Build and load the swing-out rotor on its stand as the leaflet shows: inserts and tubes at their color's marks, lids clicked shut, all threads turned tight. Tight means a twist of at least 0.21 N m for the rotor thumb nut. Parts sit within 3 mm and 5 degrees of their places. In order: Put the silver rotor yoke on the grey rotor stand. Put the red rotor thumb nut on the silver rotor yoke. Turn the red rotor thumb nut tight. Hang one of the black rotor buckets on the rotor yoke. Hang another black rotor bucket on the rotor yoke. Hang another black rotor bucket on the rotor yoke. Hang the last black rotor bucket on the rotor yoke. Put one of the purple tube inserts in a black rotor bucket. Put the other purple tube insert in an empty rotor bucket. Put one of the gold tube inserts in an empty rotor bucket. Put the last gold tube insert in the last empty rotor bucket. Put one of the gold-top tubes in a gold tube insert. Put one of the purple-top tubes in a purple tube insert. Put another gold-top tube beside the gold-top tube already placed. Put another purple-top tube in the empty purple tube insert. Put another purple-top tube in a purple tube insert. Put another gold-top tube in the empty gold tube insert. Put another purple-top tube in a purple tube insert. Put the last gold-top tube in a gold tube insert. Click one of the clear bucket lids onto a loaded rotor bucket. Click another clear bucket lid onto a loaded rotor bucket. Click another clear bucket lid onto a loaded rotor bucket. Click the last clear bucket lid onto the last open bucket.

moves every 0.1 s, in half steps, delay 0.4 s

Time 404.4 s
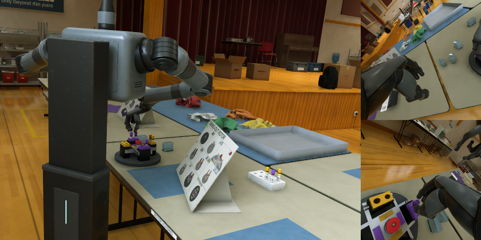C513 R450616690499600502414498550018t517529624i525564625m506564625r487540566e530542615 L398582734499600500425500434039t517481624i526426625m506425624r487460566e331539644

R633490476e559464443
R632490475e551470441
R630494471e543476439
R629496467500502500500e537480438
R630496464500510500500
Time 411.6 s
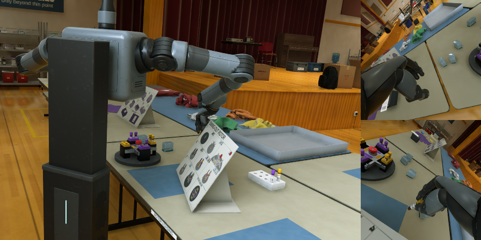C513 R533608673500600500460500592007t517535624i525559624m506558625r487542557e560520571 L398582734499600500425500434039t517481624i526426625m506425624r487460566e331539644

R369492495501482502500
R367492496501482502500
R369494495500484500500
R370494494500486500500
R370494494500486500500e454538563
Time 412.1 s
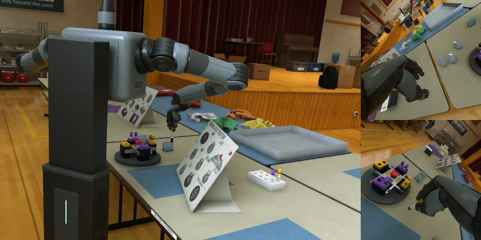C513 R493606672500600500443500582007t517535624i525559624m506558625r487542557e556531582 L398582734499600500425500434039t517481624i526426625m506425624r487460566e331539644

R373494495500488500500e448534564
R386496496500490500500
R408506495501492502500
R432516496501494502500
R460520496
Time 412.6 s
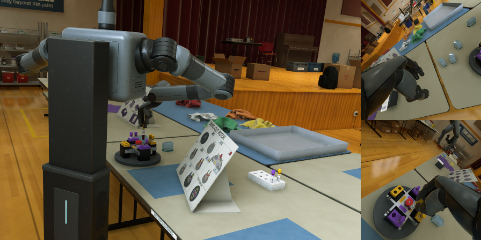C513 R461605671500600500433500575007t517535624i525559624m506558625r487542557e547541595 L398582734499600500425500434039t517481624i526426625m506425624r487460566e331539644

R480516498500498500500
R492510498
hold
hold
hold
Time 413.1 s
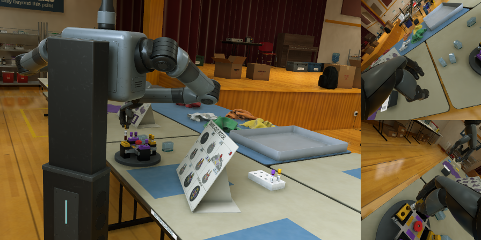C513 R441608670500600500429500571007t517535624i525559624m506558625r487542557e535549605 L398582734499600500425500434039t517481624i526426625m506425624r487460566e331539644

hold
R503502501503500501500
R503506501504500502500
R502510499
R500516500
R500530500
R500542500
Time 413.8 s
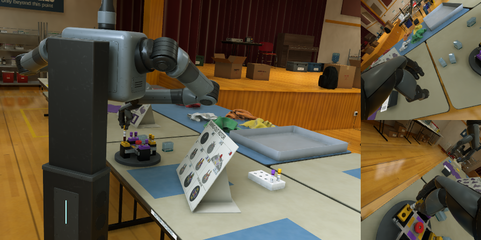C513 R441609670500600501429499571007t517535624i525559624m506558625r487542557e534550605 L398582734499600500425500434039t517481624i526426625m506425624r487460566e331539644

R499546498
R502542499
R500530500
R499518498
R500508500
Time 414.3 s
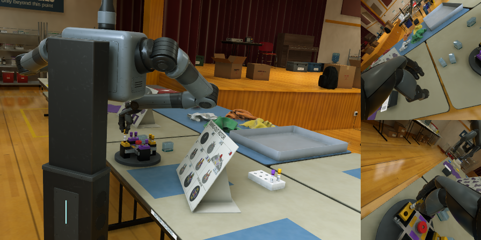C513 R441617670499600501429498571007t517535624i525559624m506558625r487542557e532555603 L398582734499600500425500434039t517481624i526426625m506425624r487460566e331539644

hold
hold
Rt501510497i500495499m500494498
Rt500503499i500498499m500498499
Rt500499500i500501500m500501500
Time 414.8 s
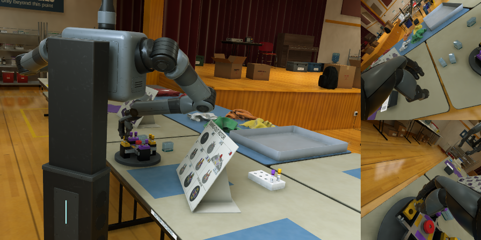C513 R441623670499600501429498571006t517535624i525559624m506558625r487542557e531557602 L398582734499600500425500434039t517481624i526426625m506425624r487460566e331539644

Rt500499500i500502500m500501500
Rt500499500i500502500m500502500
Rt500498500i500503500m500502500
Rt500495500i500505500m500506500r500499501
Rm500505499r500499505
Rt500497500i500502500m500503499r500499505
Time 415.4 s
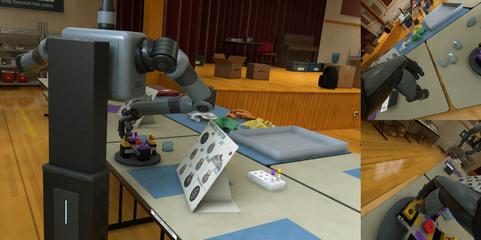C513 R441622670499600501429498571010t517533624i525560625m506560625r487542557e531557602 L398582734499600500425500434039t517481624i526426625m506425624r487460566e331539644

Rr500499506
Rr500499505
hold
R500498500r500500502
Rr500500501
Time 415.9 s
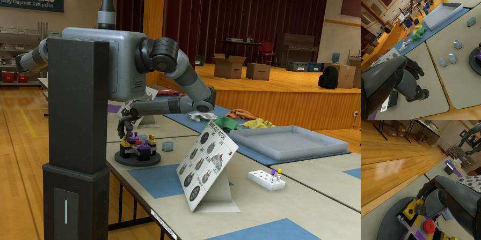C513 R441623670499600501429498571020t517529624i525565625m506565625r487541562e531557602 L398582734499600500425500434039t517481624i526426625m506425624r487460566e331539644

R500496500m500499500
R500484500r500500501
R503472501
R515468505500502500500e516478504
R532470511500504500500e526472501
R563476520500506500500
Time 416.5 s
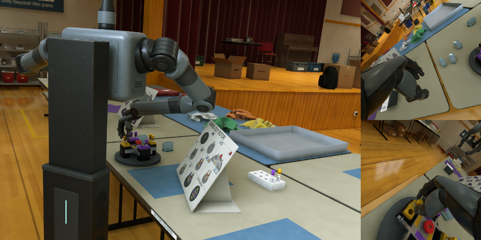C513 R441622670499600501429498571020t517529624i525565625m506565624r487540566e532556602 L398582734499600500425500434039t517481624i526426625m506425624r487460566e331539644

R594480528500510500500
R619484531500514500500
R629486528500516500500
R633490523500516500500
R634492517500518500500
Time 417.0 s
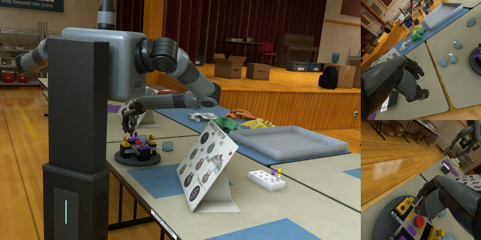C513 R448615673499600502431498572019t517529624i525565625m506564624r487540567e537551602 L398582734499600500425500434039t517481624i526426625m506425624r487460566e331539644

R635492512499520498500e540450457
R631494505497520499500
R635494500500522500500
R634496494500524500500
R634498487499524498500
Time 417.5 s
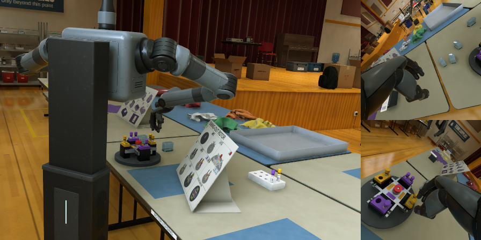C513 R483611680499600502443498582019t517529624i525565625m506564624r487540567e551539590 L398582734499600500425500434039t517481624i526426625m506425624r487460566e331539644

R631500482499524498500
R634500475500524500500
R630500468500524500500e512462458
R631502461499526498500e509466464
R628504456497524499500
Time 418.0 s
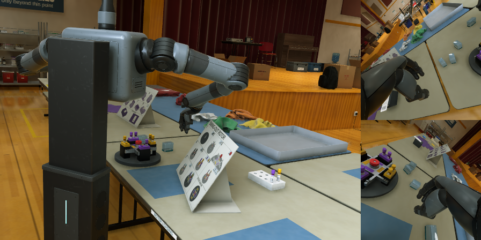C513 R520610679499600502461498592019t517529624i525565625m506564624r487540567e558528578 L398582734499600500425500434039t517481624i526426625m506425624r487460566e331539644

R625506448498524501500
R620506444500524500500
R620508435499524498500
R616510428499522498500
R610510422500520500500
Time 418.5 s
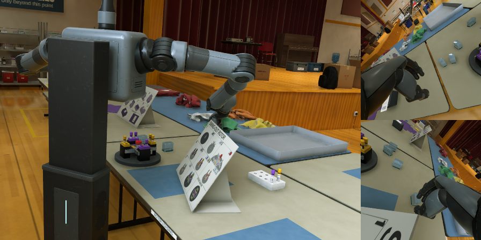C513 R556610670500600501484499599019t517529624i525565625m506564624r487540567e561519567 L398582734499600500425500434039t517481624i526426625m506425624r487460566e331539644

R606512416500520500500
R597516409499520498500
R590520402497518499500
R580522401498516501500
R567522406500514500500
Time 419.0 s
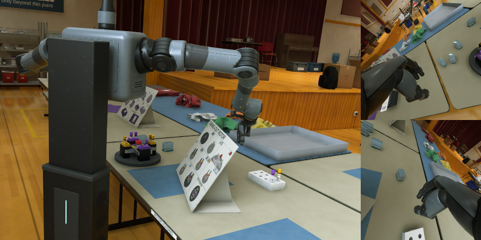C513 R590613649500600502507498600019t517529624i525565625m506564624r487540567e561514556 L398582734499600500425500434039t517481624i526426625m506425624r487460566e331539644

R548522417499510498500e497508479
R533518431499506498500e497506483
R520512455500504500500e497506488
R511508472e498504492
R506504487
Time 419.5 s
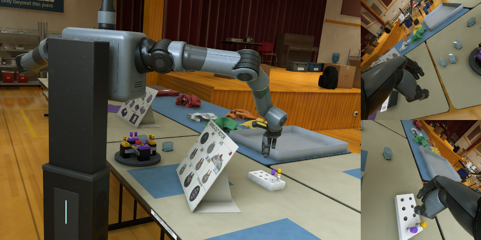C513 R611618626500600501521499598019t517529624i525565625m506564624r487540567e560516549 L398582734499600500425500434039t517481624i526426625m506425624r487460566e331539644

R502502496
hold
hold
hold
hold
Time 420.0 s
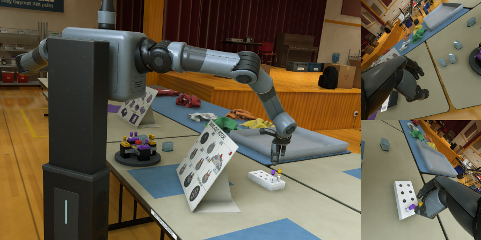C513 R617621614500600501525499597019t517529624i525565625m506564624r487540567e559518546 L398582734499600500425500434039t517481624i526426625m506425624r487460566e331539644

R499498498
hold
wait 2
R498514501
R498530501
R500542500
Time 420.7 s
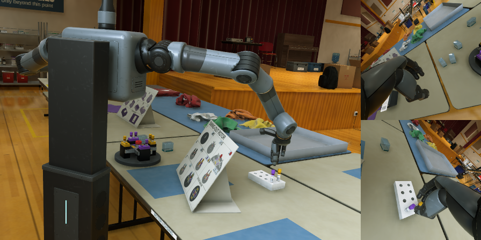C513 R616621614500600501524499597019t517529624i525565625m506564624r487540567e559518546 L398582734499600500425500434039t517481624i526426625m506425624r487460566e331539644

R502546499
R499538498
R500522500
hold
R500502500
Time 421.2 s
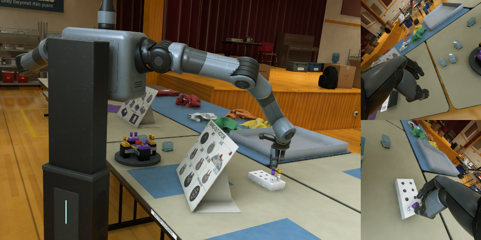C513 R616629614500600501524499597019t517529624i525565625m506564624r487540567e559525548 L398582734499600500425500434039t517481624i526426625m506425624r487460566e331539644

hold
hold
Rt500504500i500498500m500498500
Rt500506500i500495500m500495500
Rt500506500
Rt500506500i500495500m500495500
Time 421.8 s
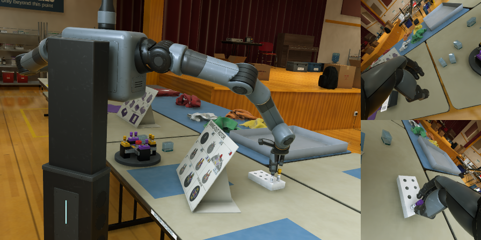C513 R616632614500600501524499597019t517529624i525565625m506564624r487540567e559528549 L398582734499600500425500434039t517481624i526426625m506425624r487460566e331539644

Rt500501500i500495500m500498500
Rt500502499i500499500
Rt501508498i500498499m500497499r500500499
Rt501513496i500496498m500495498r500500497
R500498500t501515495i500494498m500494497
R500486500r500500497
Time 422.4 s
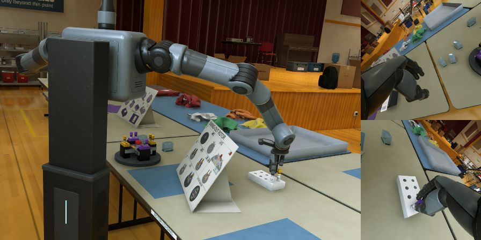C513 R616632614500600501525499597009t517534624i525560625m506560625r487540567e559528549 L398582734499600500425500434039t517481624i526426625m506425624r487460566e331539644

R500466500i499493498m500493497r500500497
R497436499m500492497r500500497
R499408498500496500500t501512496r500500497
R500384500498490501500e496414481
R498368501498486501500r500500497e493408485
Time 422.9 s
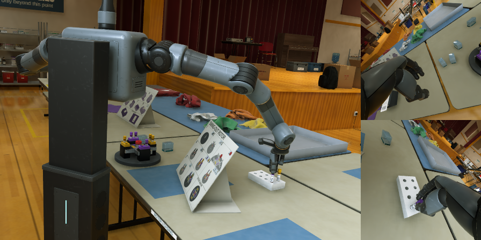C513 R617630614500600501524499597007t517537623i525560625m506560625r487540563e559525548 L398582734499600500425500434039t517481624i526426625m506425624r487460566e331539644

R495366503501484502500
R489370509501482502500
R467390527499482503500r500501499
R444414547499480503500
R421450566498478501500
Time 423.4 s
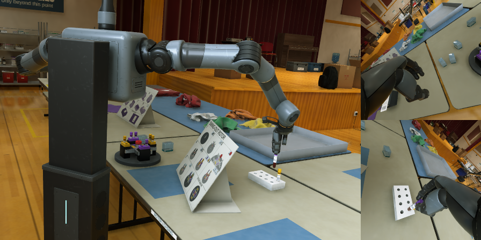C513 R616601614501600501517499599006t517536623i525559625m506559625r487540559e557502542 L398582734499600500425500434039t517481624i526426625m506425624r487460566e331539644

R404476581500476500500m500492496r500501499
R395494586501474502500
R395500586501474502500
R394500587501474502500
R394498587500472500500
